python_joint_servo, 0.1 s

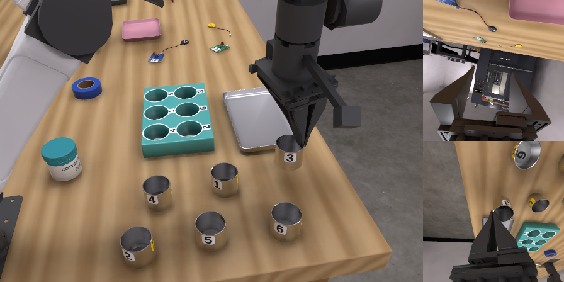R joints 10 42 56 81 85 -95, 513 -251 79, 0 9 -100, -97 -25 -3, 2. L joints -10 -36 150 9 70 -11, 352 300 109, 83 -20 -51, 22 98 -2, 75. Camera 330 -669 439, 10 77 -63, 99 -16 -4
right.servo_j([0.169, 0.729, 0.982, 1.413, 1.477, -1.657])
right.gripper.move(0.002)
left.servo_j([-0.169, -0.632, 2.616, 0.165, 1.228, -0.189])
left.gripper.move(0.075)

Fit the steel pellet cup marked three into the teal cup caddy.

right.servo_j([0.235, 0.681, 1.007, 1.421, 1.468, -1.592])
right.gripper.move(0.000)
